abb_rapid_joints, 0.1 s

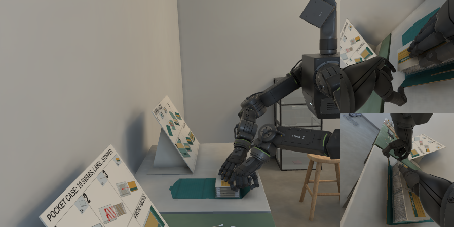R joints 60 -4 -91 82 39 -45 30, 407 247 16, 6 14 -99, 39 91 15, 25, tips 47 87 62, 23 120 82, 4 130 84, -15 121 82, -34 103 71. L joints -20 65 -3 131 19 -75 68, 389 374 28, 0 7 -100, -90 -44 -3, 26, tips 13 -13 90, 13 -67 92, 5 -36 62, -9 -34 56, -18 -33 50. Torso joints 700. Base. Camera 400 1532 532, 18 -96 -19, -98 -17 -7
T_ROB_R: MoveAbsJ [59.8,-4.2,-91.5,81.9,38.9,-45.1,30.1], vmax, fine, tool0;
T_ROB_R: g_MoveTo 25.1;
T_ROB_R: Set_thumb [46.8,87.3,62.3];
T_ROB_R: Set_index [22.8,119.9,81.9];
T_ROB_R: Set_middle [3.6,130.2,83.9];
T_ROB_R: Set_ring [-14.5,121.2,82.3];
T_ROB_R: Set_little [-33.7,103.1,71.5];
T_ROB_L: MoveAbsJ [-20.0,64.9,-2.8,130.9,19.4,-75.3,67.6], vmax, fine, tool0;
T_ROB_L: g_MoveTo 26.4;
T_ROB_L: Set_thumb [13.1,-12.8,90.0];
T_ROB_L: Set_index [13.3,-67.2,91.7];
T_ROB_L: Set_middle [4.8,-36.3,62.4];
T_ROB_L: Set_ring [-8.6,-33.7,55.6];
T_ROB_L: Set_little [-18.1,-33.3,50.1];
Set_torso [700.3];
Set_base [0.0,0.0,0.0];

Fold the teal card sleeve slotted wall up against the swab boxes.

T_ROB_R: MoveAbsJ [60.2,-5.2,-92.3,79.9,41.6,-45.8,28.4], vmax, fine, tool0;
T_ROB_R: g_MoveTo 10.6;
T_ROB_R: Set_thumb [47.8,87.2,62.7];
T_ROB_R: Set_index [24.4,115.1,86.6];
T_ROB_R: Set_middle [5.6,120.5,94.6];
T_ROB_R: Set_ring [-12.4,116.3,87.1];
T_ROB_L: MoveAbsJ [-13.1,65.2,-7.1,128.5,21.2,-76.3,67.0], vmax, fine, tool0;
T_ROB_L: g_MoveTo 24.9;
T_ROB_L: Set_thumb [16.9,-13.4,88.1];
T_ROB_L: Set_index [13.1,-66.8,91.6];
T_ROB_L: Set_middle [4.8,-36.3,62.7];
T_ROB_L: Set_ring [-8.2,-33.7,55.4];
T_ROB_L: Set_little [-17.8,-33.3,49.6];
Set_base [-0.1,0.0,0.0];
